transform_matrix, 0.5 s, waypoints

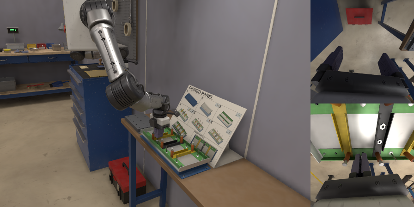R 305 -299 82, 0 0 -100, 36 -93 0, 3. L 265 411 210, 0 0 -100, 0 -100 0, 94. Base. Camera -41 -1246 625, 30 89 -35, 95 -31 3
right matrix: 0.935 0.355 0.002 0.305 0.355 -0.935 -0.003 -0.299 0.001 0.004 -1.000 0.082; gripper: 0.003
left matrix: 1.000 0.000 0.000 0.265 0.000 -1.000 0.000 0.411 0.000 0.000 -1.000 0.210; gripper: 0.094
base: 0.000 0.000 0.000

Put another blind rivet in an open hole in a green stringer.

right matrix: 0.935 0.356 0.003 0.305 0.356 -0.935 -0.003 -0.299 0.002 0.004 -1.000 0.074; gripper: 0.000
left matrix: 1.000 0.000 0.000 0.264 0.000 -1.000 0.000 0.411 0.000 0.000 -1.000 0.211
